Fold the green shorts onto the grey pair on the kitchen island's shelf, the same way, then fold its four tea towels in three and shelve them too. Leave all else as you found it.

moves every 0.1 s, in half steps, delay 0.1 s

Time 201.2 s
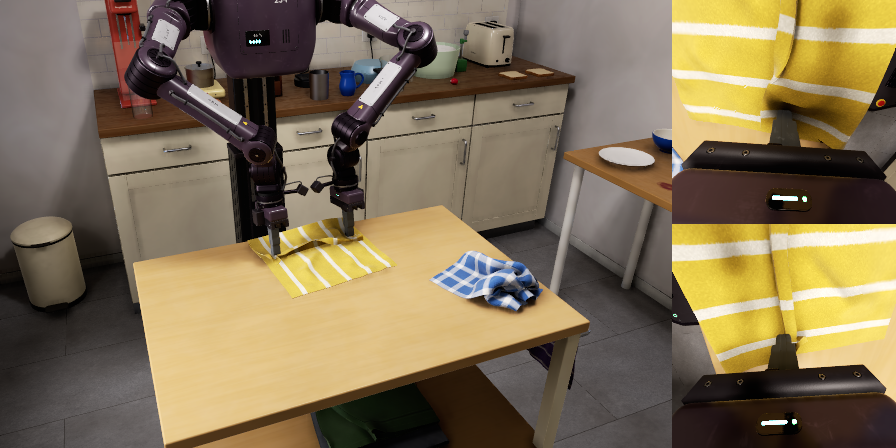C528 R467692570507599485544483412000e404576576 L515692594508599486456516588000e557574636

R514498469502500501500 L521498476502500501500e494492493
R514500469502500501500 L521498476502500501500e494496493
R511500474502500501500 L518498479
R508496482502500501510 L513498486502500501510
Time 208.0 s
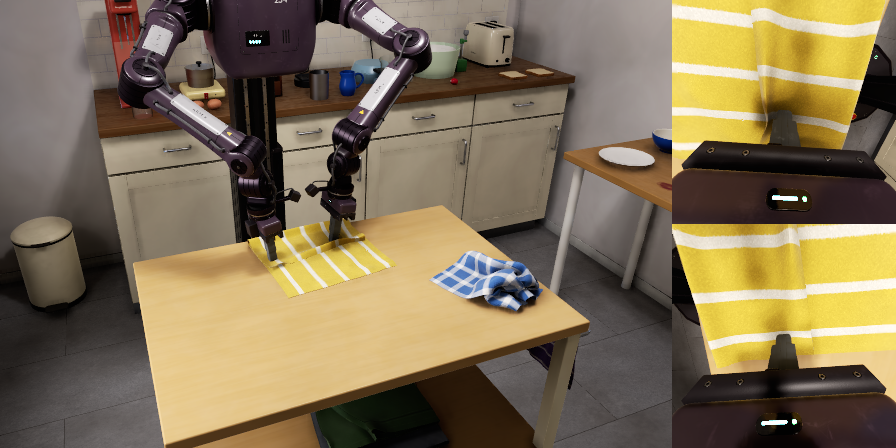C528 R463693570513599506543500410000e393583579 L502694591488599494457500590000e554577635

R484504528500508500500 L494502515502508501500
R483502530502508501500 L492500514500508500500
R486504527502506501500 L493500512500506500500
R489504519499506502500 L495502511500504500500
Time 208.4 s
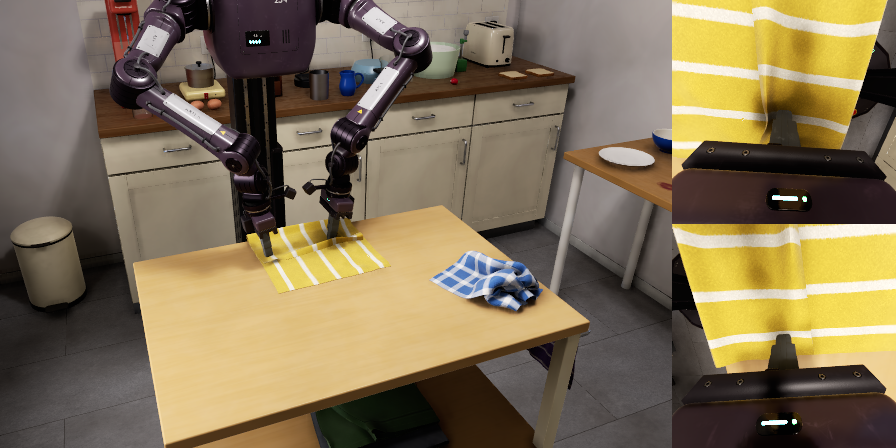C528 R461693574513599505539500408000e389584580 L501694594487599495462500592000e554577635

R492502514 L497502507500504500500
R495504511502500501500
R498504506 L498500504
hold
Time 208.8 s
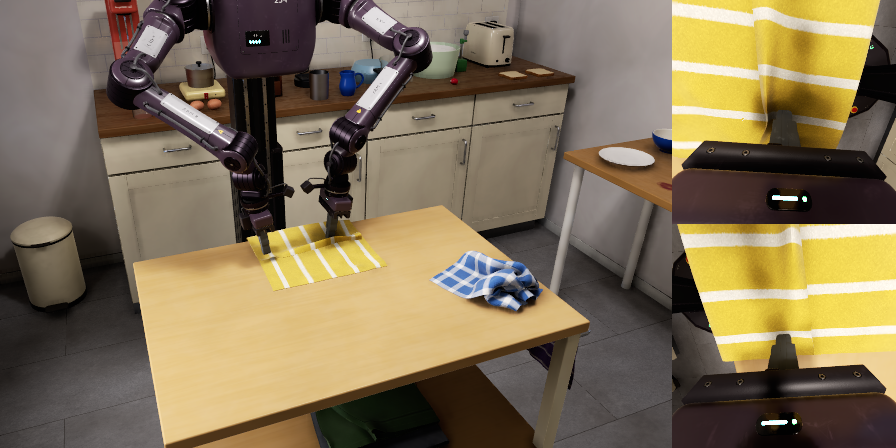C528 R460693576513599505537500407000e388584580 L501694594487599495464500593000e554577635

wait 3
R497504507
R495502511 L500502504
R494502515 L499502508
R493504517 L497502512
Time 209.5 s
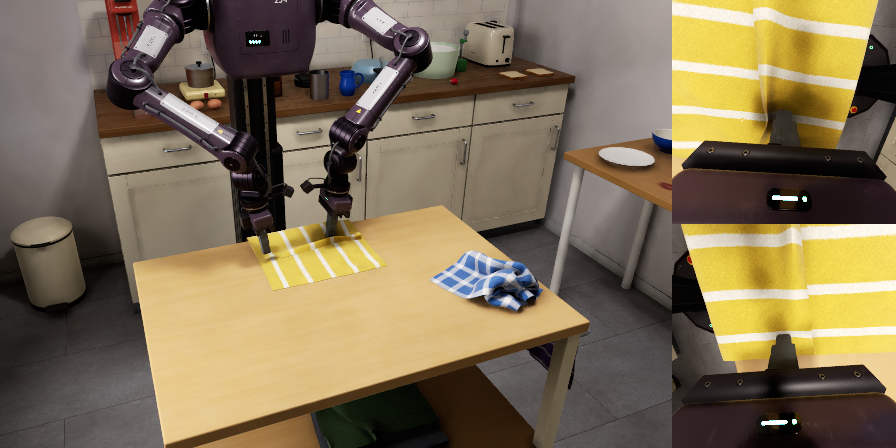C528 R459693577513599505537500407000e387584580 L500694595487599495464500593000e554577635

R493504517 L497502512
R494502515 L496502509
R495504511
hold
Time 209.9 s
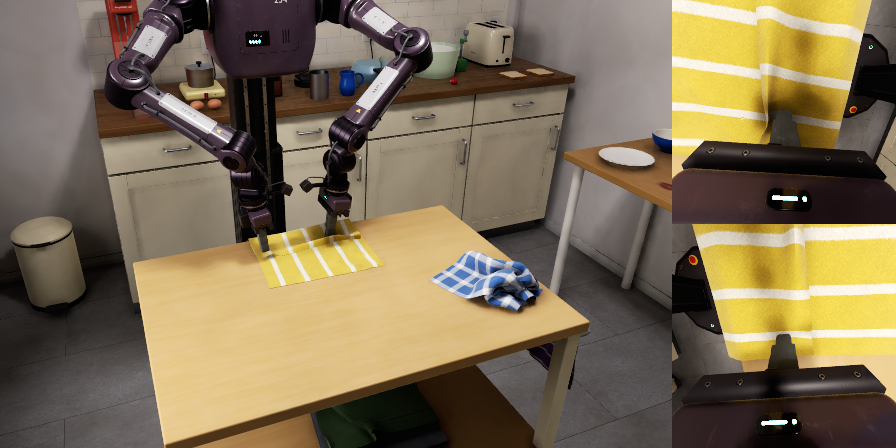C528 R459693579513599505537500407000e386585581 L500694596487599495464500593000e554577636

hold
hold
R501490498499500502500 L504488500
R502476490500500504500 L511474494501500498500
R509462475498500504500 L522462484502498496500
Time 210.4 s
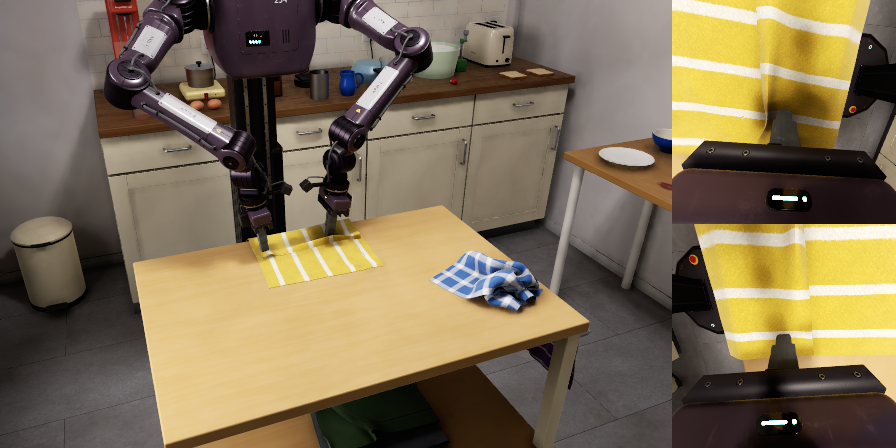C528 R459691578511599505537500407000e387584580 L501691595488599495464500593000e555576636

R512458464498502506510 L533458475504498495510
R516468454499502506509 L540466463504500495509
R516482448499500506515 L544480458504500495515
R518488444499498506500 L546490455502500494500
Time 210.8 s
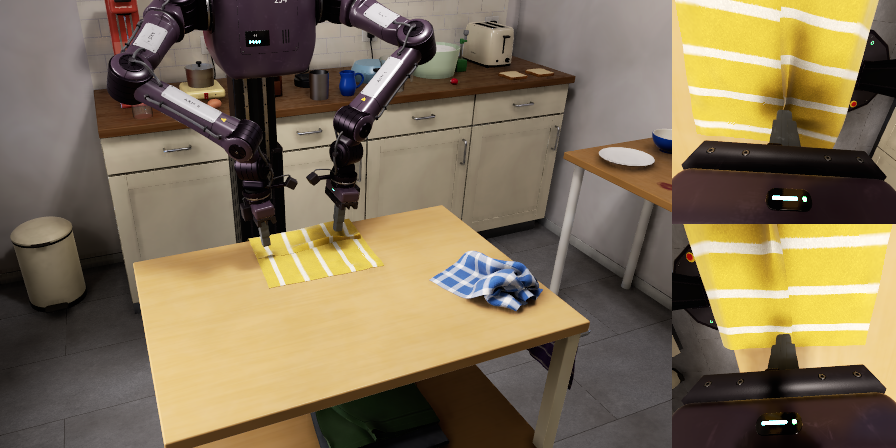C528 R462685568507600504536501407002e392580578 L510684588491600498463498593000e555571634

R516492444499500508519 L547494453502500494521e475490476
R516494444499500508500 L546494455503500493500
R517494446498500506518 L546492455503500493520
R517494446498500506500 L544496454504500495500
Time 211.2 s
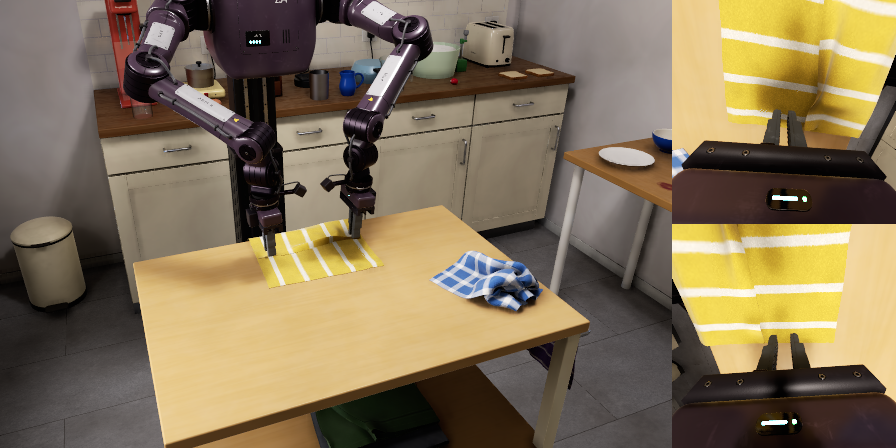C528 R466683555502600503536502407028e403579577 L520683577496600501463498593028e551569630

R514500447498500506500 L544500454504500495500
R514514452498500504500 L539514456
R515526456499500502500 L533528460
R510528467 L523530468
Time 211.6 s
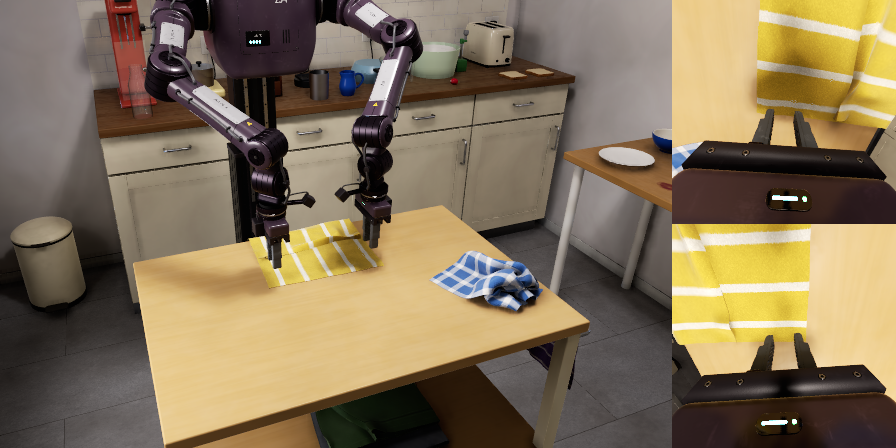C528 R469687543499600503536503407028e417580578 L529686566498600503463496593028e541573625

R506522481 L513522480
R503510493 L506510492
hold
hold
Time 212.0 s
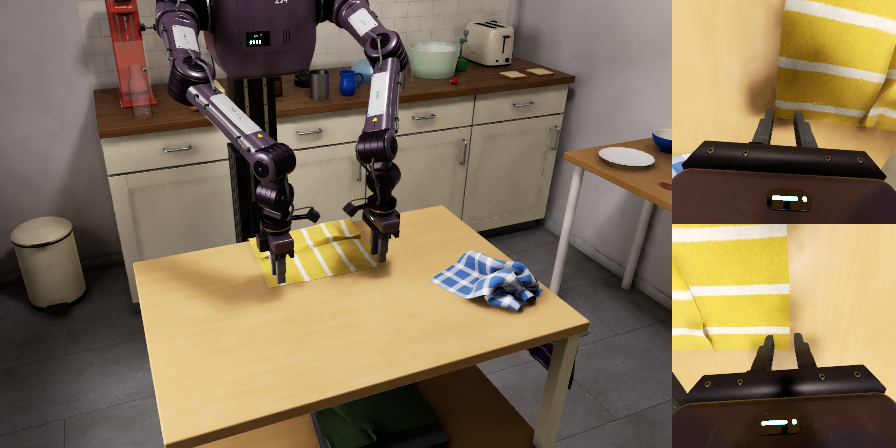C528 R471690540499600503536503407028e423582581 L531690563498600503463496593028e535577623

hold
hold
hold
R496498505 L499498506
R495498507 L499498508
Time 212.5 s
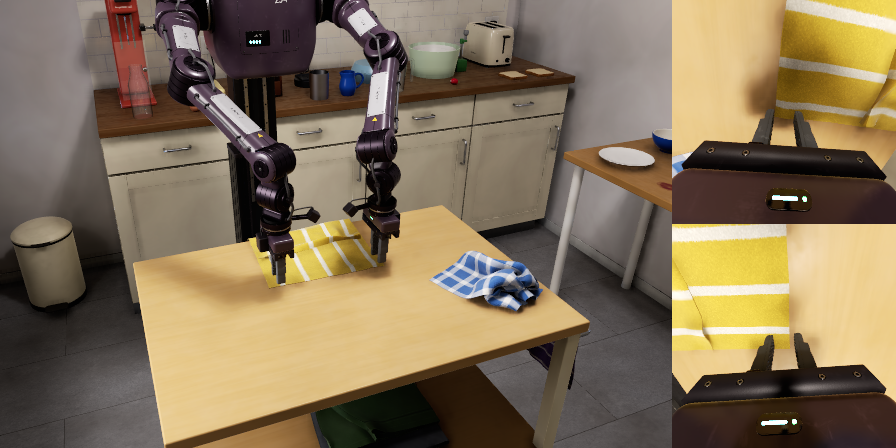C528 R471690540499600503536503407028e422582581 L531690563498600503463497593028e536577624

hold
R498498506
hold
hold
R491510500500504500500 L496510498499506497500
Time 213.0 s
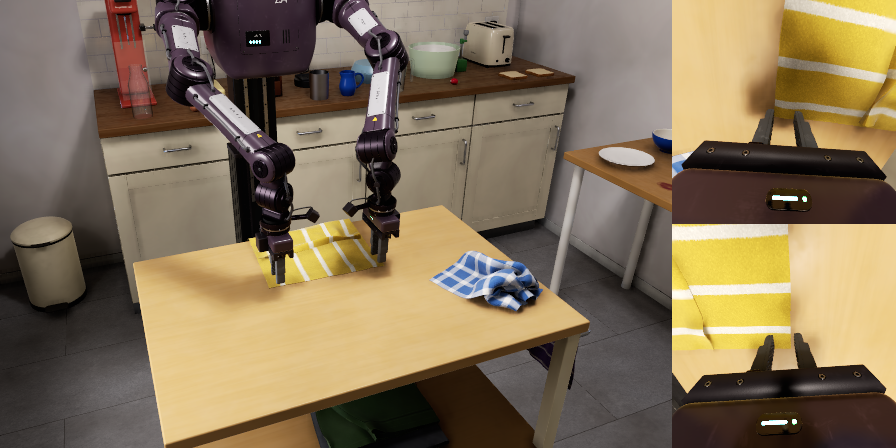C528 R470690541499600503536503407028e422582581 L531690563498600503463497593028e536577624

R484520497499506502500 L492522494499508497500
R487514499 L491516496499506497500
R496502500500502500500
hold
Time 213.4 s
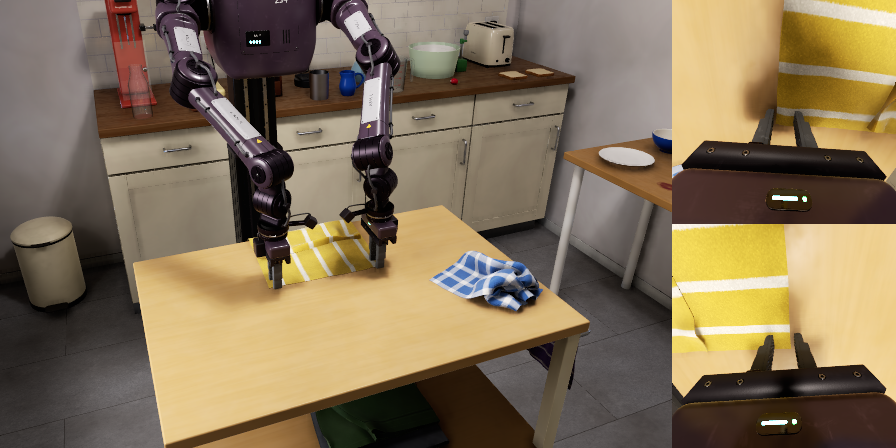C528 R468693539498600503534503406028e424584582 L530693561500600502467498594028e530580623

hold
R498496506
R496496505
R496498505
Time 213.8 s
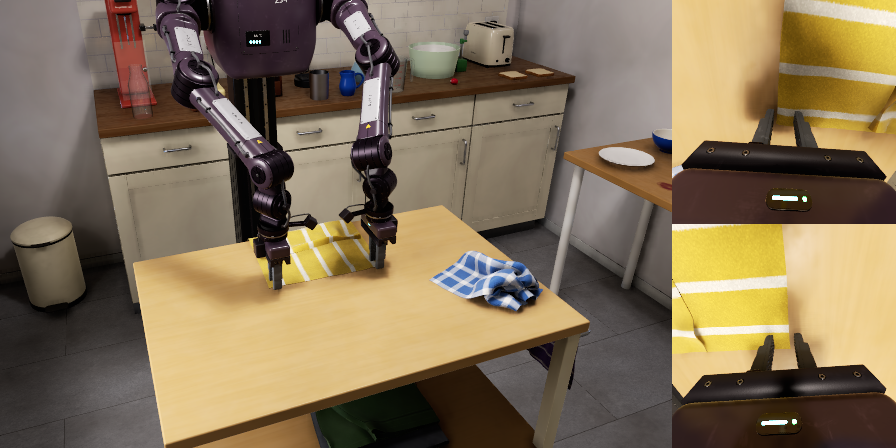C528 R468693539498600503533503406028e424584582 L530693561500600502467498594028e530580623

R498500506 L499500506
R498502506 L499502506
R498502506 L499502506
R498502506
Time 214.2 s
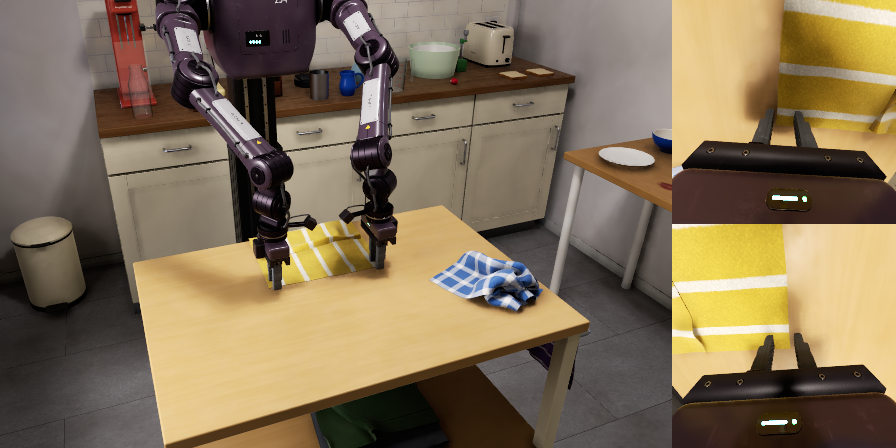C528 R468694539498600503533503406028e424585582 L530694561500600502467498594028e530581623

R498502506 L499500506
R498504506500500500495 L499500506500500500496
R497504507 L499500508
R496502509498500499490 L498502510500500500491
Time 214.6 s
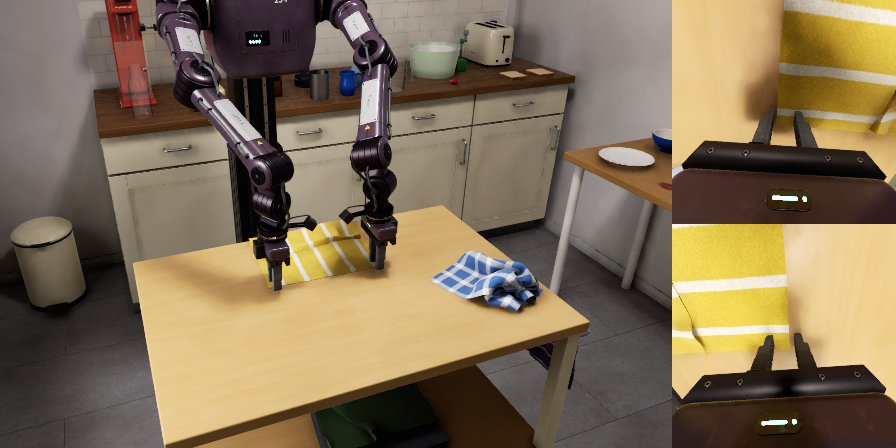C528 R468694539498600503533503406028e425585583 L530694562500600502467498594028e530581623

R495502511 L498502510
R495502511500500500489 L498500510500500500491
R494504508 L498500510
R494504508500500500495 L498502510500500500495
